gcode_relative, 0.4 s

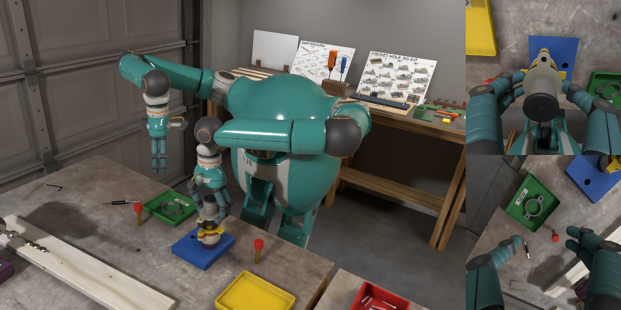R 414 -187 202, 0 0 -100, 74 67 0, 67, tips 0 -43 146, 12 42 147, -12 42 146. L 454 27 136, 0 2 -100, -2 -100 -2, 50, tips 0 34 145, 12 -33 146, -12 -33 146. Base. Camera 1101 511 721, -75 -48 -45, -56 83 4

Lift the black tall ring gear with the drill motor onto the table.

T1 G91 G1 X2.3 Y10.3 Z-1.9 A0.0 B0.0 C0.0 S67.9
T2 G91 G1 X-10.4 Y25.6 Z27.9 A0.0 B0.0 C0.0 S35.2
